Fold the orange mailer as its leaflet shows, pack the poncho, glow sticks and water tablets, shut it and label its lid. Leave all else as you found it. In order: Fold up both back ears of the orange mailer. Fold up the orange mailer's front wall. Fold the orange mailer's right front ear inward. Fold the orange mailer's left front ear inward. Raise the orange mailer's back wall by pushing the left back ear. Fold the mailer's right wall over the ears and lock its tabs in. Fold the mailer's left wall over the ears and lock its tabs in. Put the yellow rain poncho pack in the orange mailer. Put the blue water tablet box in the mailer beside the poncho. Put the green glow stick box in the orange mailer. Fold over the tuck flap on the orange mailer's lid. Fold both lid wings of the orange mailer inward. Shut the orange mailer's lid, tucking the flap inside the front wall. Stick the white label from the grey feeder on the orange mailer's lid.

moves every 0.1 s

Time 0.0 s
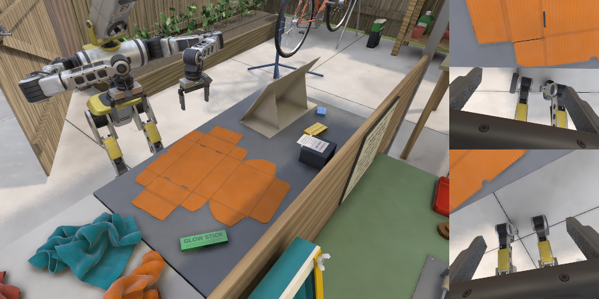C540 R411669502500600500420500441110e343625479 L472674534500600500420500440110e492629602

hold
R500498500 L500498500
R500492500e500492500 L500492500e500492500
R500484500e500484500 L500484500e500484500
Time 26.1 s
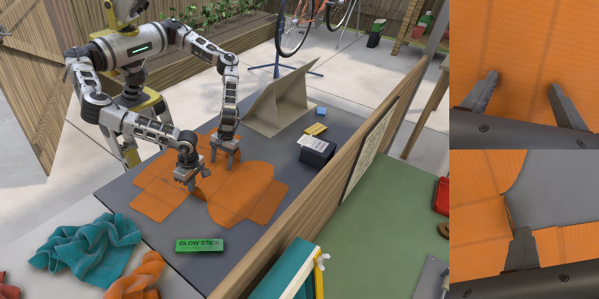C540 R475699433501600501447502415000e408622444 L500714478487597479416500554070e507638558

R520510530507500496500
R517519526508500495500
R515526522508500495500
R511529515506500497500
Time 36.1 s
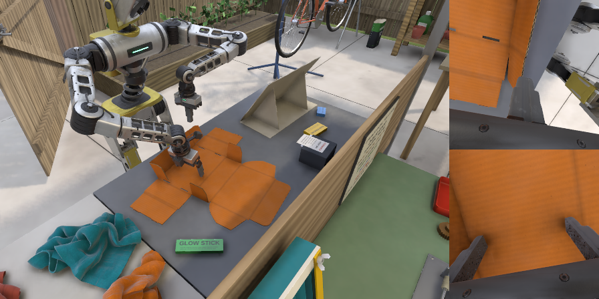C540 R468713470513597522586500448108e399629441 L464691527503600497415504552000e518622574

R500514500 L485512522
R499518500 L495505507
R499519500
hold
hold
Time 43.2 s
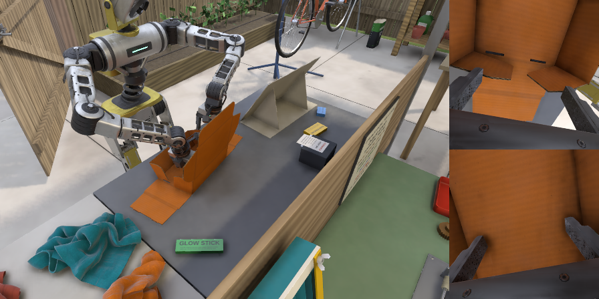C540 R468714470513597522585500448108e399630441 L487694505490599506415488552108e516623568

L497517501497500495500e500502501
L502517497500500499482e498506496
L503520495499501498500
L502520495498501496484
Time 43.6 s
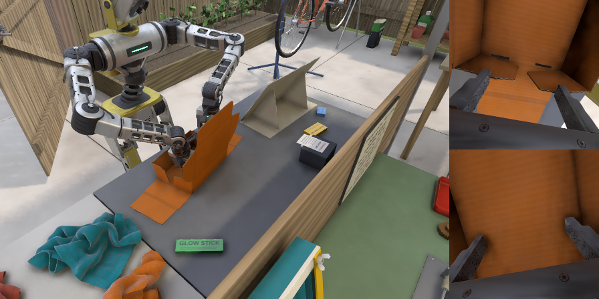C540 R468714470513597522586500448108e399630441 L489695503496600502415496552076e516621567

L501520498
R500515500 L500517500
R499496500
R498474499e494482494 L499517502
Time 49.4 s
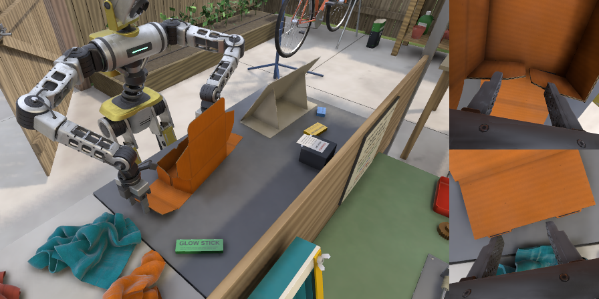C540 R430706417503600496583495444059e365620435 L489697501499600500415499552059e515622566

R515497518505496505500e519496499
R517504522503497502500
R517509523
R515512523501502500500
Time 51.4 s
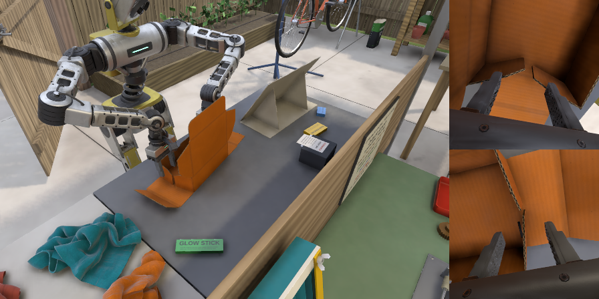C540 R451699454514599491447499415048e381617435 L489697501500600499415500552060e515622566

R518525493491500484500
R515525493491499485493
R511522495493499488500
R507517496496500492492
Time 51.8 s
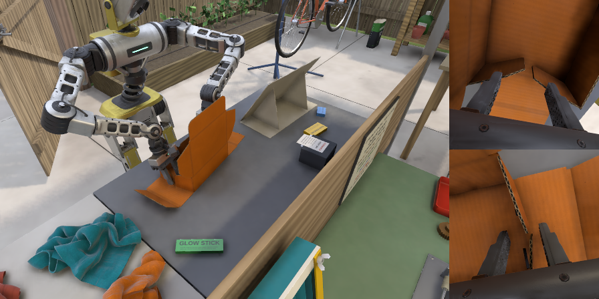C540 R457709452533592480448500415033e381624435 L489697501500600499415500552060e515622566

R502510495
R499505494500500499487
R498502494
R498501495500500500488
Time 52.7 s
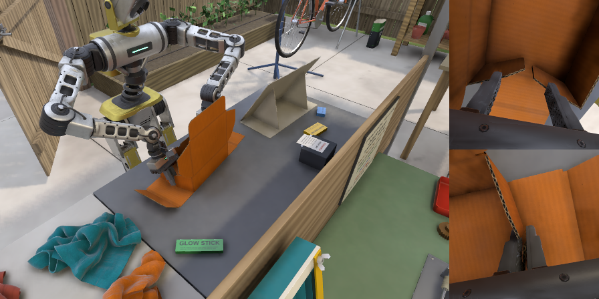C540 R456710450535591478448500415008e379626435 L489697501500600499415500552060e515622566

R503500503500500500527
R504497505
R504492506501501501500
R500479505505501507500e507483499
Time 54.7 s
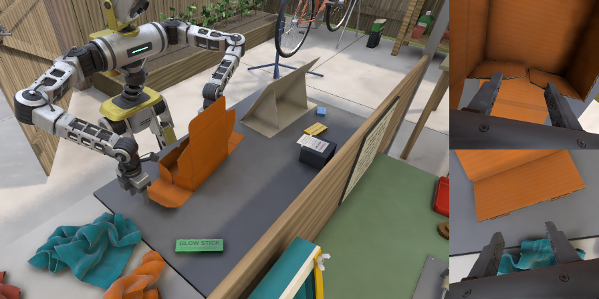C540 R431699418500600501582500443057e366615434 L490697504498600499415499553059e516622569

R500538497
R506530508
R511519515
R512504518
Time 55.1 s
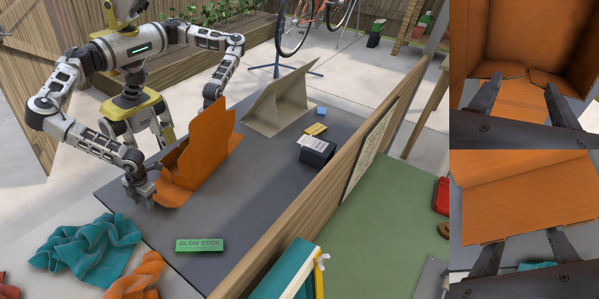C540 R433710422500600500584500445057e371621434 L490697504498600499415499553059e516622569

R512493518
R513491519
R514496519
R512504517500503500500
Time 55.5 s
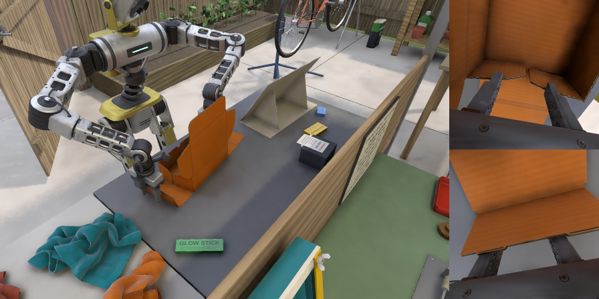C540 R438707430500600500583500445057e374620434 L490697504498600499415499553059e516622569

R509510514500505500500
R505508508500504500500
hold
R501501500
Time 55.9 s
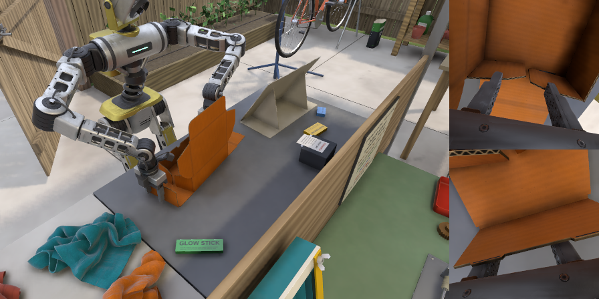C540 R440709433501600500581499441057e376621435 L490697504498600499415499553059e516622569

Re503498500
hold
hold
R501500501500505500500
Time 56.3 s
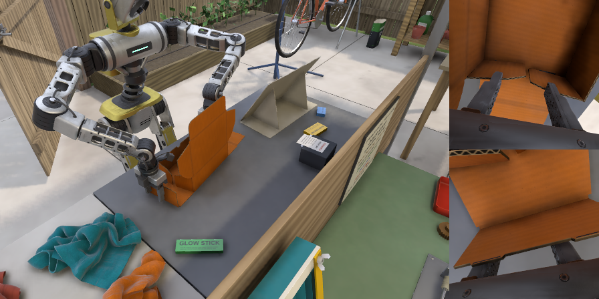C540 R440709433500600500580500440057e376620435 L490697504498600499415499553059e516622569

R501496502500512500500
R499486503500521501500
R498477505500530500500
R499474510500537500500e491488499
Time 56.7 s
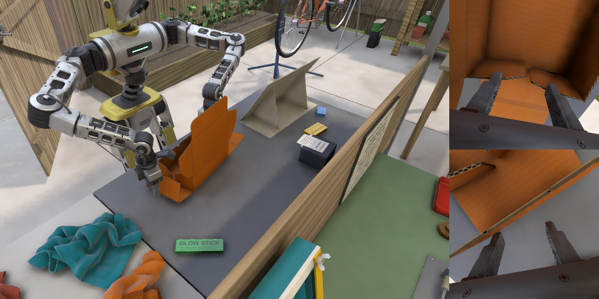C540 R438702434500600499554499416057e374618434 L491696504499600499415500553061e516622569

R500475517501541500500e494487499
R502479523501542500500e497490500
R503484527501542500500e500495500
R505489530501541500500e504497500
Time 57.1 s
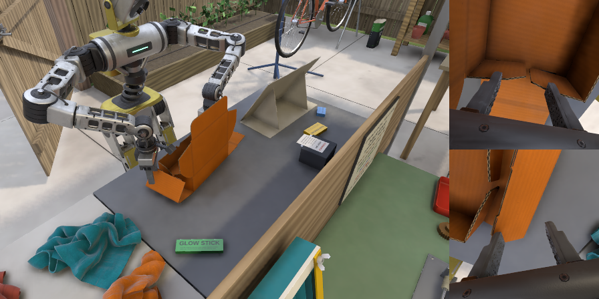C540 R439694445500600499494500400057e372614434 L491697504499600499415500553059e516622569

R506495531501539500500e508499500
R506499529500536500500e513500501
R508503526500530500500e514502500
R521506516499518496500e519503501
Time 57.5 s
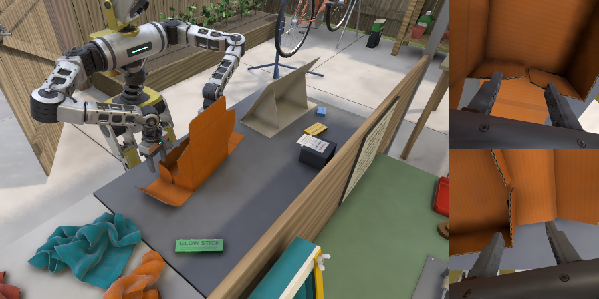C540 R441693456500600499451499413057e377614434 L491697504498600499415499553059e516622569

R533510506496506492500
R532518498493501488500
R524524494491500485491
R518526493490500484500
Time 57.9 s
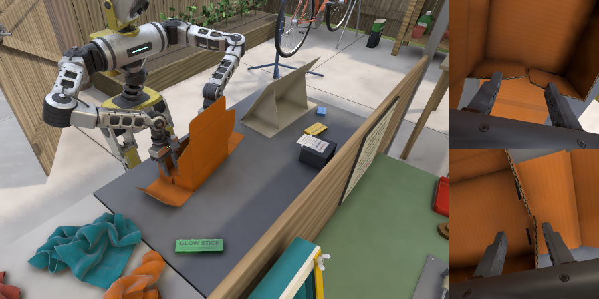C540 R454702456520597487446500416048e384618435 L490697504498600499415499553059e516622569

R516524494491499485493
R511521495493499489500
R506516496495500492492
R502510495
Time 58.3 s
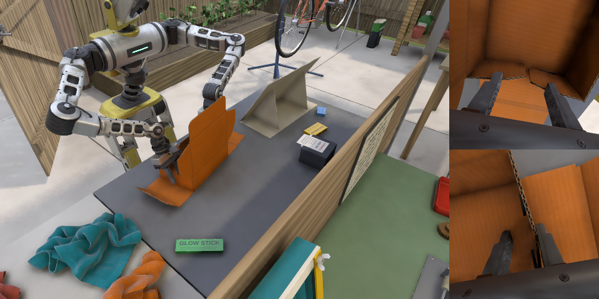C540 R458710454534591478447500415033e383626436 L490697504498600499415499553059e516622569

R499505495500500499487
R499502495
R498502496500500500488
R499501497
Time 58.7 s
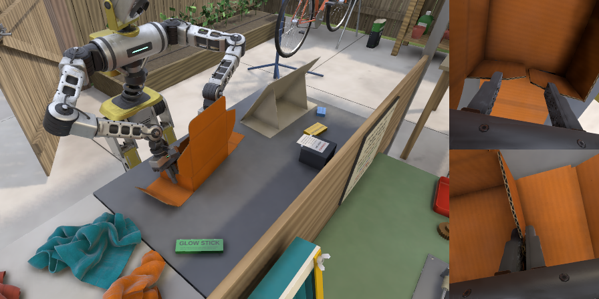C540 R457710452535591478447500415006e382626436 L490697504498600499415499553059e516622569

hold
hold
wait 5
R504499505500500501508
R507497509500500500512
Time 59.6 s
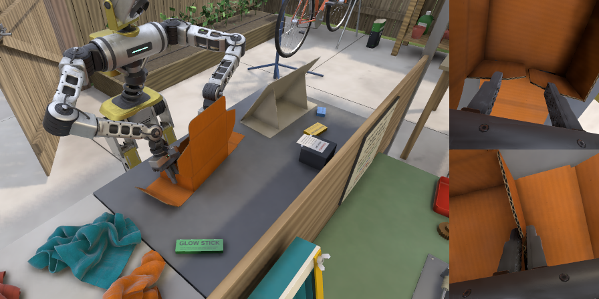C540 R458710453534591478447500415014e382626436 L490697504498600500415499553059e516622569

R508493510500500500500
R507487510501500501505e508491500
R502477506504500507500
R497470503507500513506
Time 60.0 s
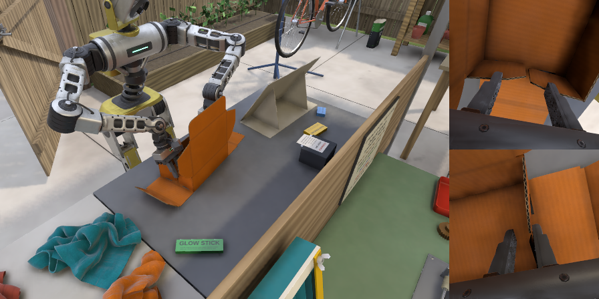C540 R460704457531593480447500415023e386622436 L490697504498600499415499553059e516622569

R495466502509500515500
R493465502509498514500
R488467495505488511500 L501514505
R483471486502477506510 L501513505502499501507
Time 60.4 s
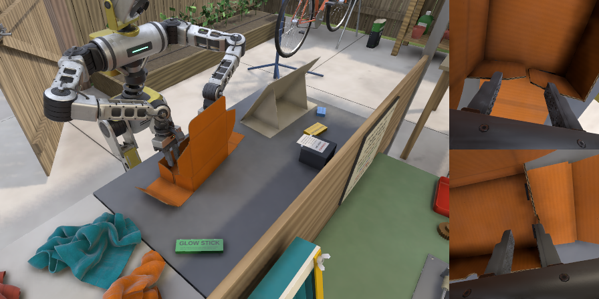C540 R457690457514599491450500413029e385613435 L490697504498600499415499553059e516622569

R479481478501471503500 L501512505
R476491474500469502507e467492498 L501512505503500501509
R476498472499468502500 L501512505503500501500
R478502471498468502508
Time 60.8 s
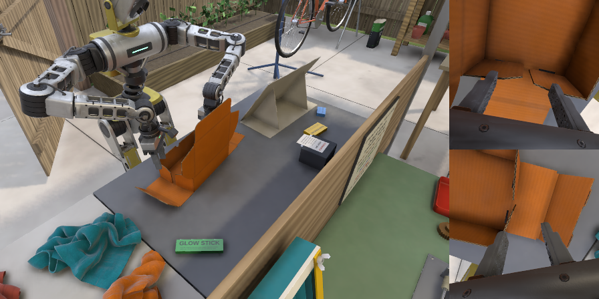C540 R445682446512599498497499400046e370610434 L491696504498600500415499553071e516622569

R480506470498468503500
R481509469498468504504
R483512469498468504500
R485515468498468504500
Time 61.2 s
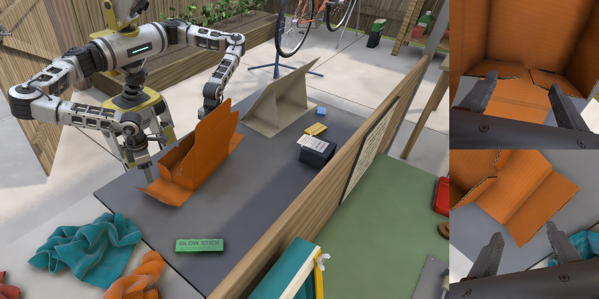C540 R437685435509600500538497408058e363612435 L491696504498600500415499553071e516622569

R487519467498468504500
R490523468498469505500e508506499
R494530475498473504500e512507499
R497536485499480503500e514511499
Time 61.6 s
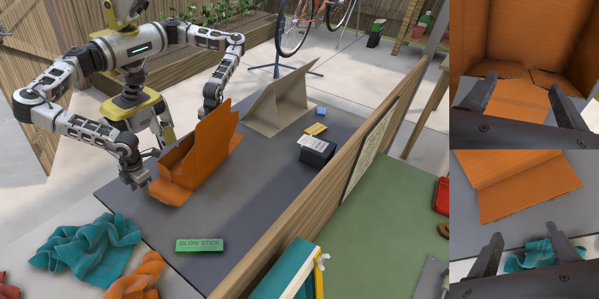C540 R431696420501600500579499438058e365615434 L491696504498600500415499553071e516621569

R501538497499490502500
R506533506
R511517514
R513501519
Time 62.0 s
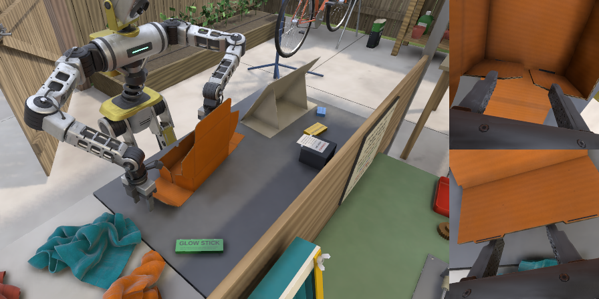C540 R433709422500600500584500445058e371620434 L491696504498600500415499553071e516622569

R514495521
R515496521
R513503519501503500500
R509510515501505500500e511503501
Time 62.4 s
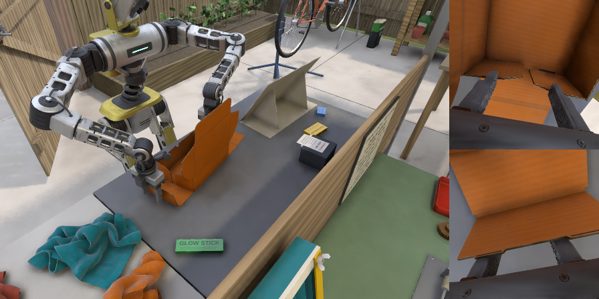C540 R439707431500600500583500444058e375620434 L491696504498600500415499553071e516622569

R505509508500504500500e507502501
Re503500500
R501502500
hold
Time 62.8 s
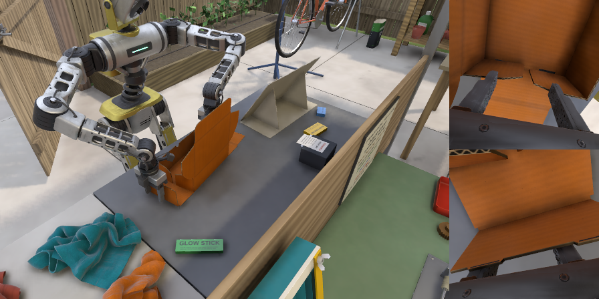C540 R440710433500600500581500441058e377621435 L491696504498600500415499553071e516622569

hold
R501499501500505500500
R501498503500511500500
R500493503500516500500
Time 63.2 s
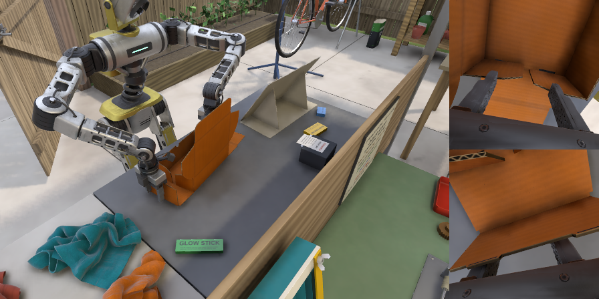C540 R440709433500600499576500435058e376620434 L491696504498600500415499553071e516621569

R500487504501519500500
R500484506501524500500
R500484508501525500500
R501490506500516500500
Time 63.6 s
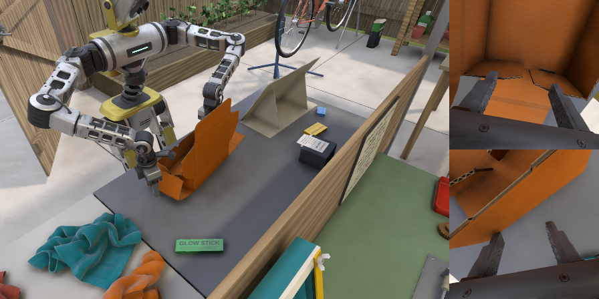C540 R439703435500600500555500416058e373618434 L491696504498600500415499553071e516621569

hold
R502501502501502500500
hold
R502500502501502500500
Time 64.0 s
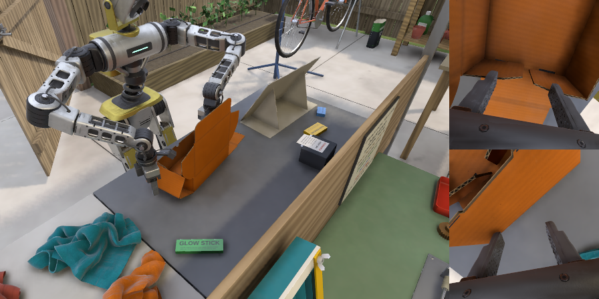C540 R439702436500600499546500411058e373618434 L491696504498600500415499553071e516621569

R502494507501512500500e500495500
R501487513500522499500e498491499
R502486517500528499500
R502489518501528500500
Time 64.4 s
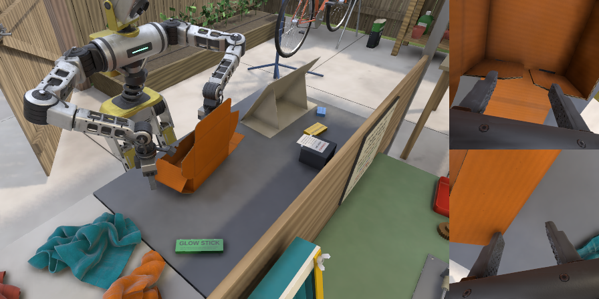C540 R439698439501600499526499403058e372615434 L491696504498600500415499553071e516622569

R502494512501518501500
hold
hold
hold
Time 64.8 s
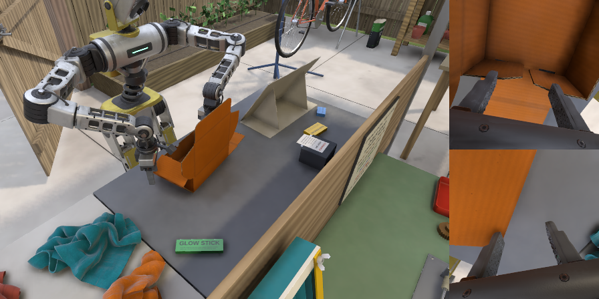C540 R439695443500600500505500400058e372614434 L491696504498600500415499553071e516622569

hold
R503497517500522500500
R505493533500542500500
R507496536500541500500e512499500
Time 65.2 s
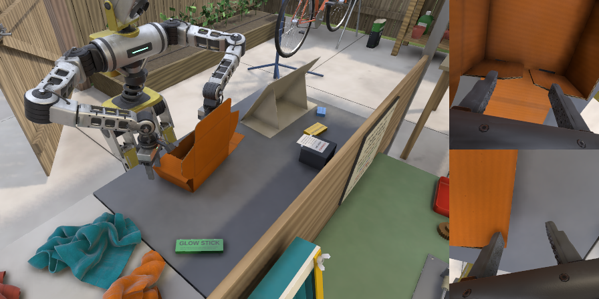C540 R439693448500600500483500401058e374614434 L491696504498600500415499553071e516622569

R509502529500532499500e516500501
R521507517498518496500
R533512506496507492497
R533519497493502488500
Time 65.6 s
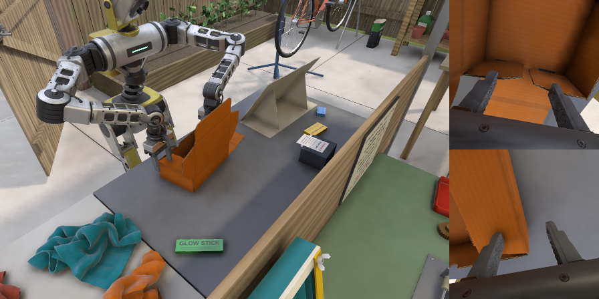C540 R448695458506600496446500416058e382616435 L491696504498600500415499553071e516621569

R526524493491500485490
R519526492490500484500
R515527491490500485492
R512524492492500489500
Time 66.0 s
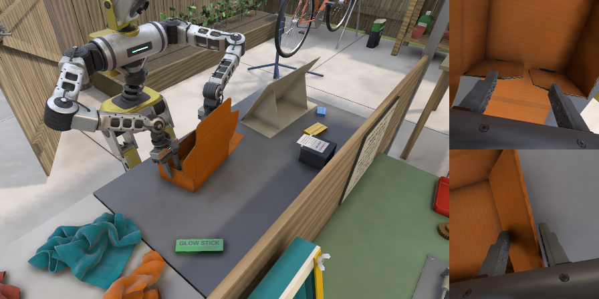C540 R457705456528594483446501416041e383623436 L491696504498600500415499553071e516621569

R507518494495500493492
R502511494497500496500
R498507492498500499486e499500500
R497505492
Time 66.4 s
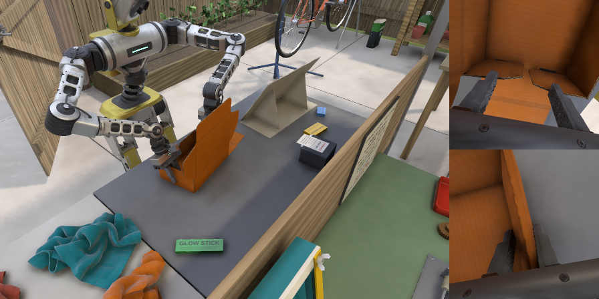C540 R458709454535591478446500416026e383626436 L491696504499600500415499553071e516621569

R498503495500500501490
R498503495500500501490
R500502497500500501492
R500502498
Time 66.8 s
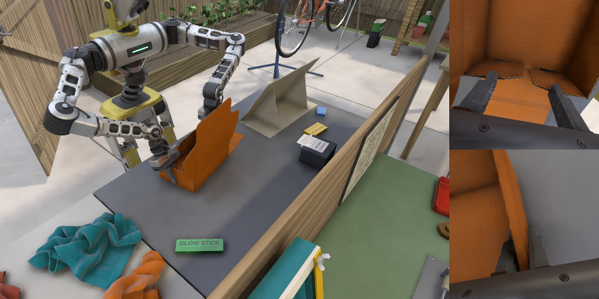C540 R457710453535591479447500415012e382625436 L491696504499600500415499553070e516621569

hold
hold
hold
hold
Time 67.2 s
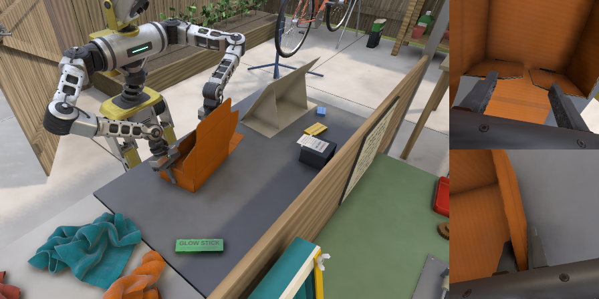C540 R457710453535591479447500415010e382625436 L491696504499600500415499553070e516621569

hold
hold
hold
hold
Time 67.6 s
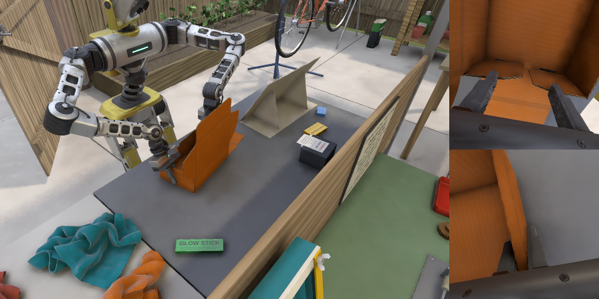C540 R457710452535591479447500415009e382625436 L491696504499600500415499553070e516621569

hold
hold
R501507500
R501514500
